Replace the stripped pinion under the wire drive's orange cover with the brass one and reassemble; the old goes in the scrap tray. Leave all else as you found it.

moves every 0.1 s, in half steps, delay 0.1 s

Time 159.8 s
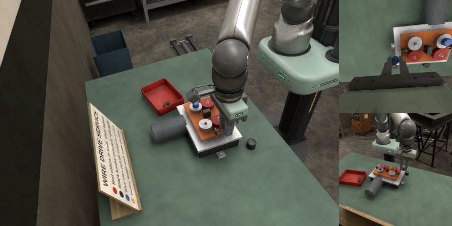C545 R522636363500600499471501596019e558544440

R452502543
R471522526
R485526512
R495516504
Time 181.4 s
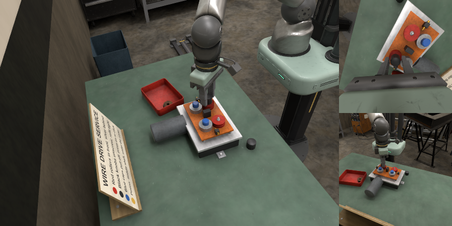C545 R515639395500600500450500414034e546542471

R500500500498384499500
R501500498498386499466
R500500500500424500500
R500500500500470500500
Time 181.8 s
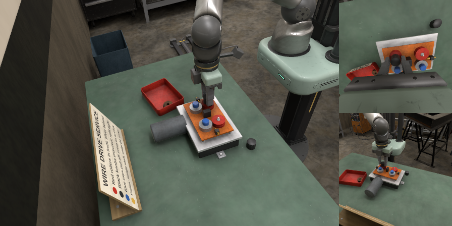C545 R515639395500600500534500406026e539549477

hold
R500500500500504500500
R500500500500540500500
R500500500500588500500e522478486
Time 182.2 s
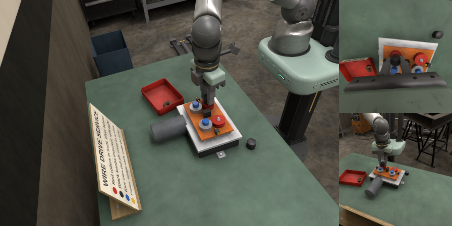C545 R515639395500600500546500411026e538550477

R500500500500612500500
R500500500500616500500
R500500500500618500500
R500500500500618500500
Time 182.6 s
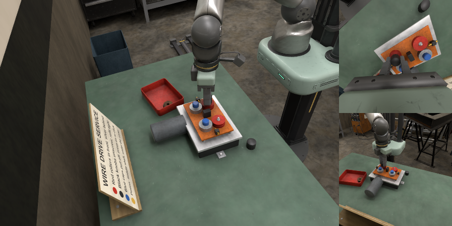C545 R515639395500600500472500404026e544544473

R500500500500616500500
R500500500500616500500
R500500500500616500500e526486476
R500502500500618500500
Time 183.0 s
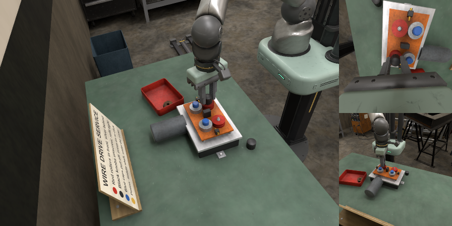C545 R515639395500600500408500461026e551539467

R500500500500618500500
R500500500501618498500
R500500500501616498500
R498500499500616500500
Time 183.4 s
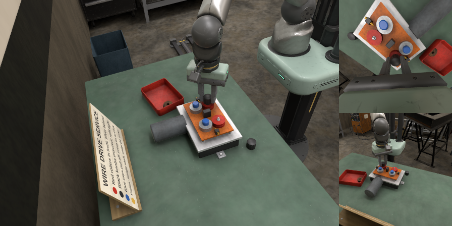C545 R515639395500600500412500548026e557536462

R498500499500618500500
R498500499500618500500e517494482
R498500499500616500500
R497500501500616500500
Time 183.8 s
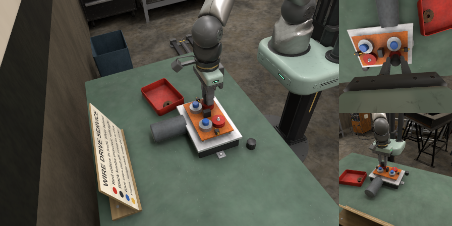C545 R515639395500600500482500598026e562534457

R497500501500618500500
R499500502500618500500
R499500502500618500500
R499500502500614500500
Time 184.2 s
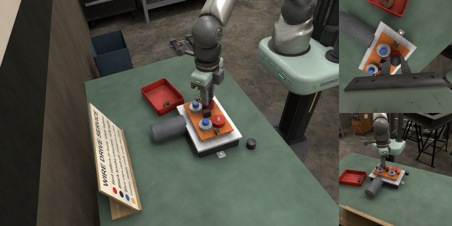C545 R515639395500600500565500576026e567533453

R499500502500576500500
R499500502500530500500
hold
hold
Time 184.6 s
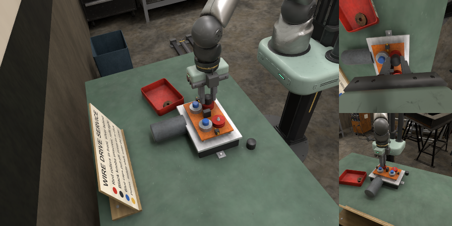C545 R515639395500600500596500529026e570533450

R499500502500500500510
R499500502500500500508
R500500500500496500500
R501500498500458500500
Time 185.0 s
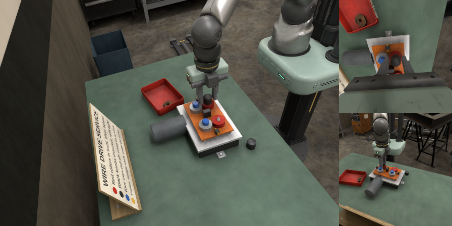C545 R515639395500600500596500528034e570533450

R500502500500412500500
R500502500500388500500e477504523
R500500500500384500500
R500498500500382500500
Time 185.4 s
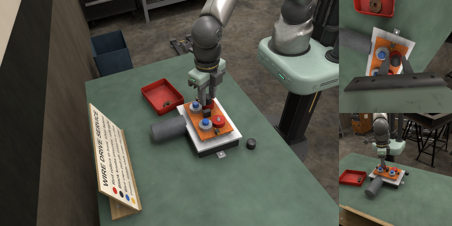C545 R515639395500600500567500574034e567533453

R501500498500382500500
R500502500500384500500
R500500500500384500500
R500500500500382500500
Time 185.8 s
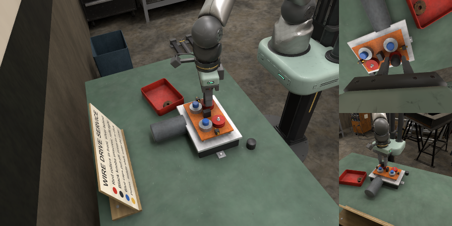C545 R515639395500600500484500599034e562534457

R500500500500382500500e472510524
R500500500500384500500
R500500500500384500500
R500500500500384500500
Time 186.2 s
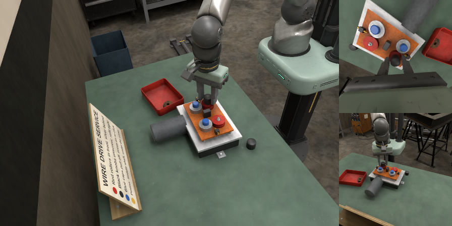C545 R515639395500600500413500550034e557536462

R499500502500384500500
R500500500500382500500
R501500498500382500500e465520527
R500502500500384500500
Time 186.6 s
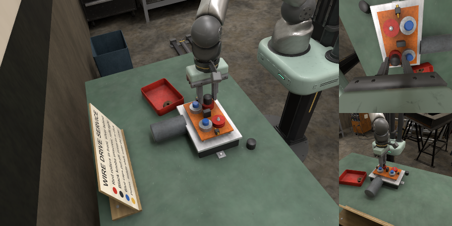C545 R515639395500600500407500464034e551539467

R499502502500384500500
R500500500500384500500
R500500500500382500500
R500500500500384500500e465532527
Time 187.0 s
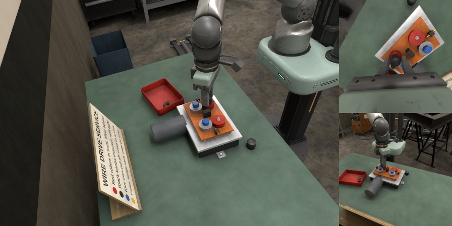C545 R515639395500600500470500405034e544544473

R500500500500386500466
R500500500500422500500
R500500500500470500500
hold
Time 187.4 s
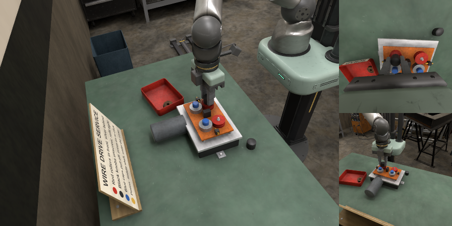C545 R515639395500600500545500411026e538550477

R500500500498504499500
R500500500500540500500
R500500500500586500500
R500502500500610500500
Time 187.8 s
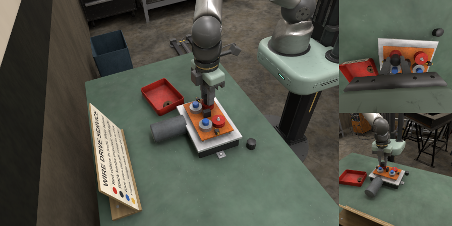C545 R515639395500600500536500407026e538549477

R500500500500614500500
R500500500500614500500e531476480
R500502500500616500500
R500502500500616500500
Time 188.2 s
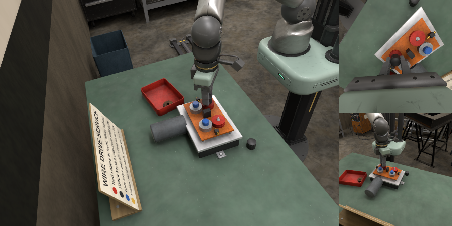C545 R515639395500600500453500412026e545543472

R500502500500616500500
R500502500500614500500
R500502500500614500500
R498502499500616500500e523488480
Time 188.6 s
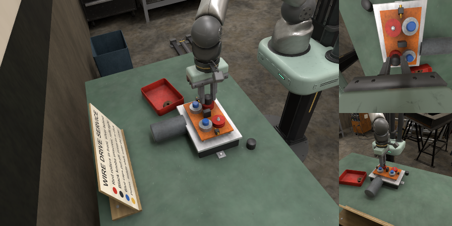C545 R515639395500600500402500480026e553538466

R498502499500616500500
R498502499500614500500
R498502499500614500500
R498502499500616500500
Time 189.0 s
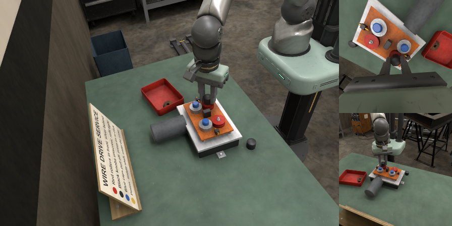C545 R515639395500600500421500562026e558536461

R498502499500616500500
R498502499500616500500
R497500501500616500500
R497500501500614500500e513498485
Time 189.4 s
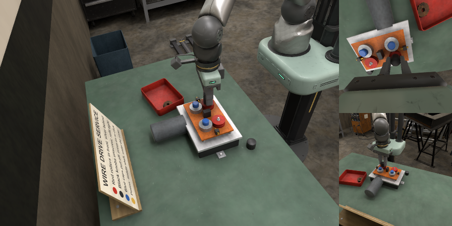C545 R515639395500600500498500600026e564534456

R497502501500614500500
R497502501500616500500
R497502501500614500500
R499500502500604500500
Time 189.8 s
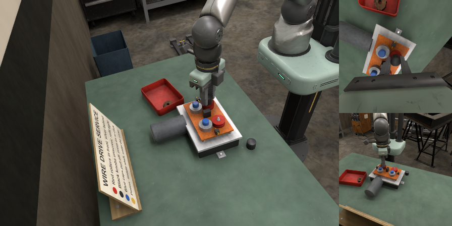C545 R515639395500600500575500566026e567533452

R499500502500588500500
R499500497500556500500
hold
R498500499500506500500
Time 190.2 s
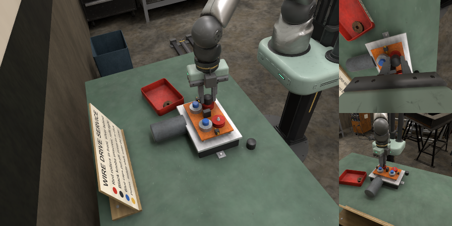C545 R515639395500600500599500510026e570533449

hold
R498500499500502500510
R498500499500502500508
hold
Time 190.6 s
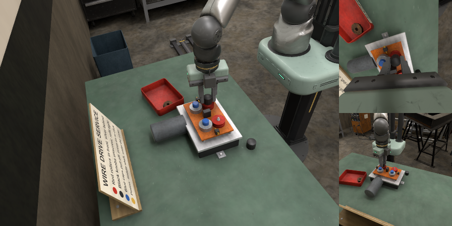C545 R515639395500600500600500508030e570533449

hold
hold
R502494501
R502486501
R500474500
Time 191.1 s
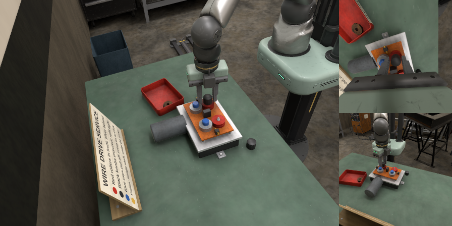C545 R515639395500600500600500507034e571533449

R500466500500498500505
R508468491500476500500
R518478481500446500500
R532494466500424500500
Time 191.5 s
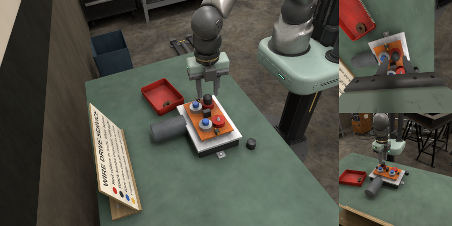C545 R516632395500600500599500515039e573531451

R547508452500414500500
R557520440500412500500
R561530435500416500500
R561536435500418500500e485518473
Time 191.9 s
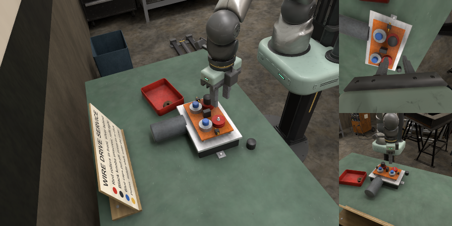C545 R525633385500600500572500570039e573532449

R561542438500420500500e481522471
R554546445498422499500
R548546450498424499500
R535544463500430500500
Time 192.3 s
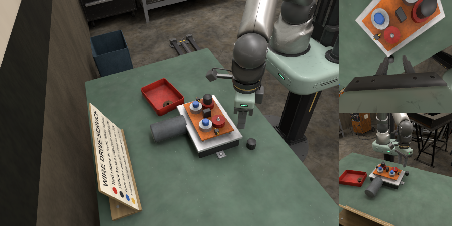C545 R538642371500600500518500598039e569537442

R524540475500436500500
R513532487500458500500
R504522493500482500500
R502510497
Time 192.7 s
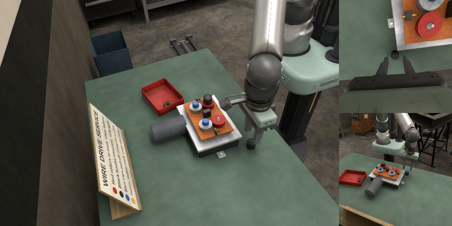C545 R544651365500600500473500596039e565542437

hold
R499500502500500500500
hold
hold
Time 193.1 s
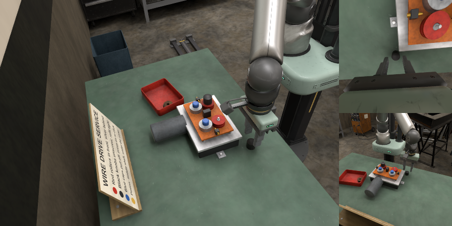C545 R544652365500600500471500596039e565543436

R502508501
R501518503
R499528502
R498534499
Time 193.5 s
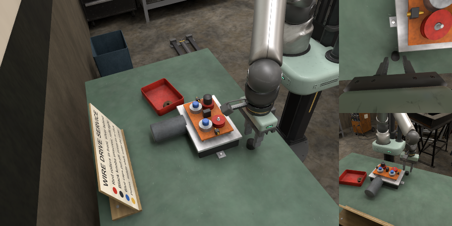C545 R544654365500600500471500596039e564543436

R500528500
R500516500
R501508498
R501504498
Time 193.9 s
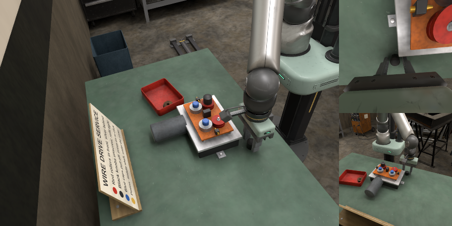C545 R544660365500600500471500596039e563546434

R500502500
R499500502500500500461
hold
R500500500
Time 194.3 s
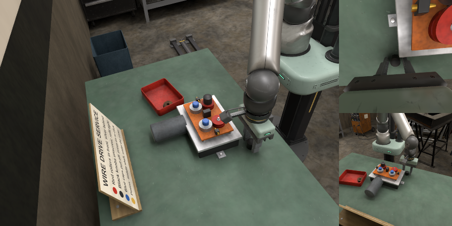C545 R544661365500600500471500596028e563546433

hold
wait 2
R500492500
R500484500
R500470500
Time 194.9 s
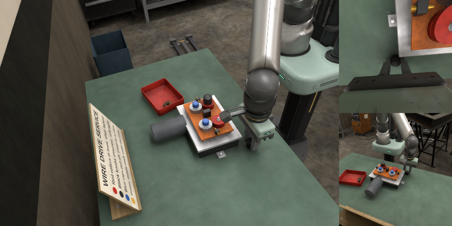C545 R544659365500600500471500596026e563546434

R500458500498494499500
R497452501498466499500
R492454504500436500500
R487458506502414501500e478496533
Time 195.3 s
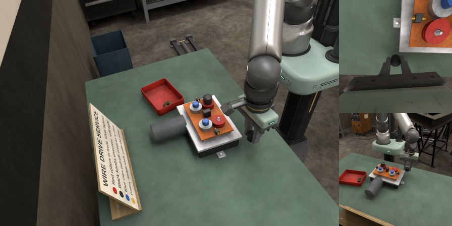C545 R544650365500600500454501589026e564542437

R482460509500402500500
R478464512500396500500
R475468512500396500500
R471470514500396500500
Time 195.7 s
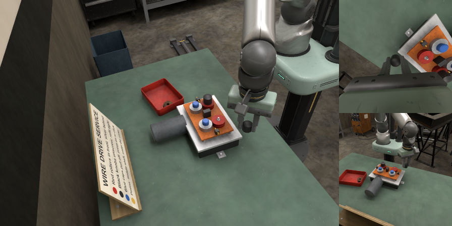C545 R539642367500600500406500534026e559542445

R468472515500394500500
R467474517500394500500
R466478515500394500500e461516534
R466482515500394500500e459520533
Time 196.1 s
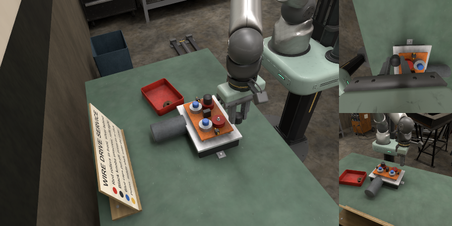C545 R532636371500600500410500456026e552543452

R468486515500394500500e463522530
R471490514500394500500e464524529
R471494514500394500500e463526526
R475500512500392500500e464530524
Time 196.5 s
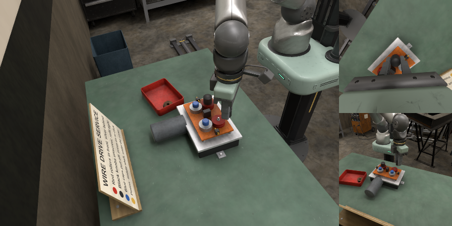C545 R525633374500600500470500405026e544548458

R480504508499392502500e467532521
R486510507499402502500e469532518
R489516505500420500500
R494516501500454500500
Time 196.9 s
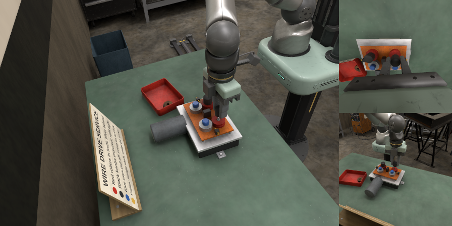C545 R521634376500600500544500410026e536555463

R500512500
R502506501500498500500
hold
hold
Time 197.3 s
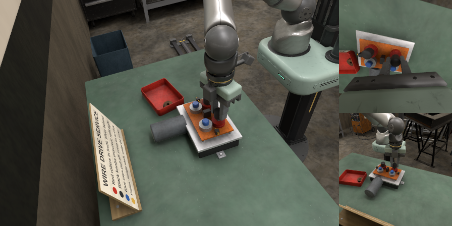C545 R521636376500600500556500417026e534557464

hold
R500502500
R500506500
R500510500
R500510500
R500508500
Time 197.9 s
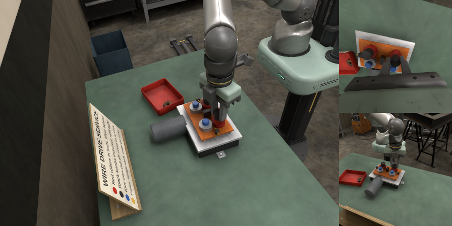C545 R521637376500600500555500417026e534558463

R500508500500508500500
R500504500500550500500
R500504500500594500500
R500504500500614500500
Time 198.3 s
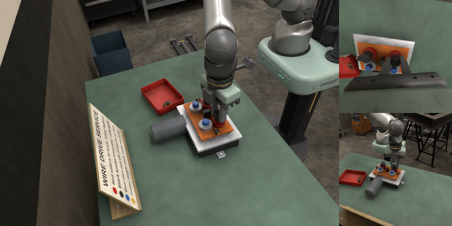C545 R521639376500600500542500409026e535557463

R499504502500616500500e526474486
R499504502500618500500
R499504502501618498500
R499504502501618498500
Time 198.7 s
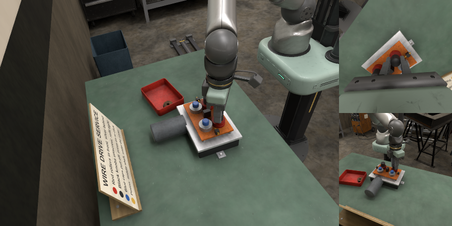C545 R521639376500600500457500410026e541550459

R499504502500618500500
R499504502500618500500
R499504502500618500500e526484483
R499504502500618500500
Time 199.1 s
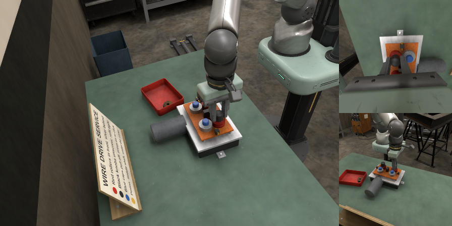C545 R521639376500600500403500476026e549545455

R501504503501618498500
R501504503501618498500
R501504503500618500500
R501504503500618500500
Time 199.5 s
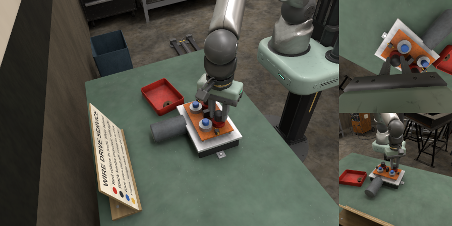C545 R521639376500600500421500561026e555542451

R502504501501618498500
R502504501501618498500
R502504501500618500500e520494485
R502504501500618500500
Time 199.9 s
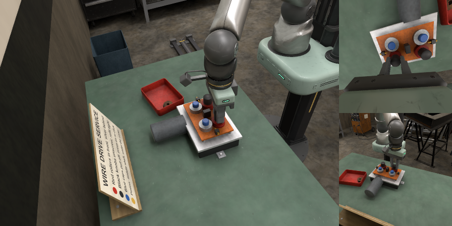C545 R521639376500600500497500600026e561539446

R502504501498618499500
R502504501500618500500
R500504500500610500500
R500504500500568500500
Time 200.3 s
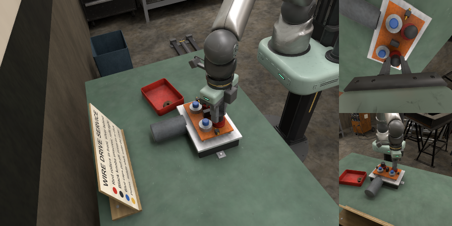C545 R521639376500600500576500565026e566538442

R500502500500524500500
hold
hold
R500504500500500500510
